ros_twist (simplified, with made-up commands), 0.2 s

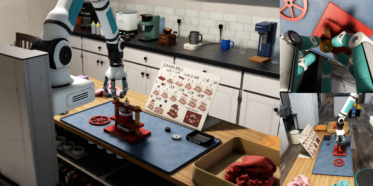R 521 117 196, 0 0 -100, -48 -88 0, 42, tips 0 -29 147, 27 -9 147, 17 23 147, -17 23 146, -27 -9 146. Base. Camera -710 -1021 804, 73 59 -34, 63 -78 0

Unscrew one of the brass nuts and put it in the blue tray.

twist: {linear: {x: -0.001, y: 0.001, z: -0.029}, angular: {x: 0.00, y: 0.00, z: 0.00}}
gripper: {position: 0.042}
thumb: {thumb_x: 0.000, thumb_y: 0.000, thumb_z: 0.000}
index: {index_x: 0.000, index_y: 0.000, index_z: 0.000}
middle: {middle_x: 0.000, middle_y: 0.000, middle_z: 0.000}
ring: {ring_x: 0.000, ring_y: 0.000, ring_z: 0.000}
little: {little_x: 0.000, little_y: 0.000, little_z: 0.000}
cmd_vel: {linear: {x: 0.000, y: 0.000}, angular: {z: 0.00}}
